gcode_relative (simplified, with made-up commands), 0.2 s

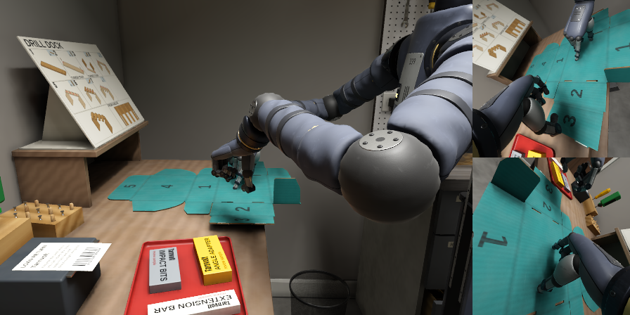R 504 -126 -5, 20 -5 -98, 27 96 1, 61, tips 12 -6 124, 13 95 127, 6 45 63, -10 42 56, -22 41 51. L 480 115 63, 6 -6 -100, -76 65 -8, 29, tips 16 -16 107, 16 -78 108, 6 -44 74, -10 -40 66, -21 -39 59. Base. Camera 333 834 339, 19 -94 -27, -98 -20 0

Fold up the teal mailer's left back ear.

T1 G91 G1 X0.0 Y0.0 Z0.0 A0.0 B0.0 C0.0 S46.1
T2 G91 G1 X31.8 Y-4.5 Z-1.6
